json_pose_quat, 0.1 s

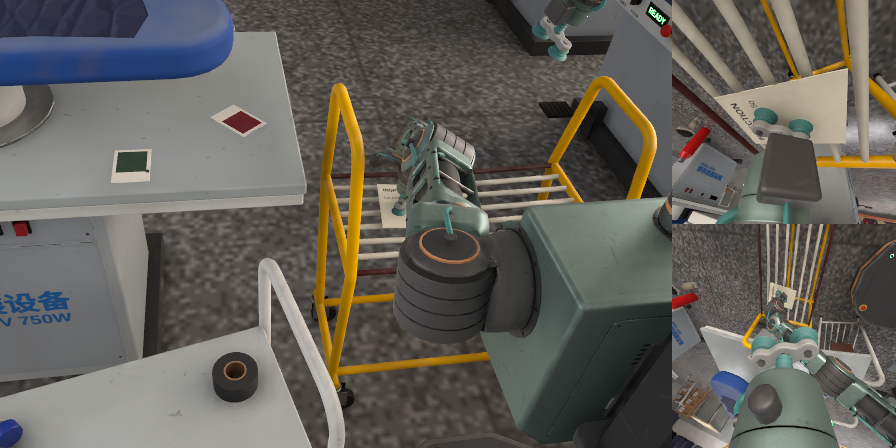R 525 -60 1065, 30 14 -94, -89 -33 -33, 40. L 696 72 559, 16 1 -99, -75 65 -12, 0. Camera -371 479 1551, 71 -17 -69, -16 -98 7
{"right": {"position": [0.525, -0.060, 1.065], "rotation": [0.147, -0.810, 0.562, -0.083], "gripper": 0.040}, "left": {"position": [0.696, 0.072, 0.559], "rotation": [0.077, -0.416, 0.906, -0.030], "gripper": 0.000}}

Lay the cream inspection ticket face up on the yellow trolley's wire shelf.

{"left": {"position": [0.696, 0.072, 0.554], "rotation": [0.077, -0.413, 0.907, -0.031]}}
